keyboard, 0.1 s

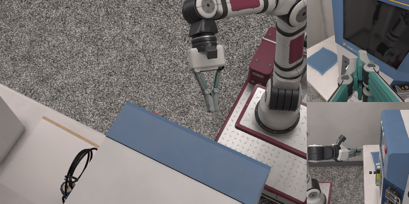R 46 1096 543, 9 44 -90, -98 -10 -15, 0. Camera 2576, -8 89 45, 100 9 0

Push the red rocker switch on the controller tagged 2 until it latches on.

> a8 r12 w2 i1 e4 j1
